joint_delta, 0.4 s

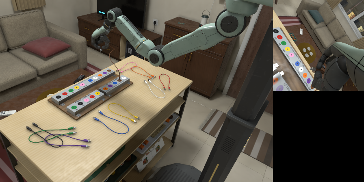R joints -6 44 78 -2 -89 -18, 798 75 316, -3 -22 -97, 94 33 -11, 0, tips 23 41 129, 27 66 131, 8 54 75, -13 52 67. Torso joints 763. Base. Camera -179 964 931, 49 -65 -58, -76 -64 9

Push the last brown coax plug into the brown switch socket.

R497586288376667527500t501512494i500489494m500500500r500500500 B500500500
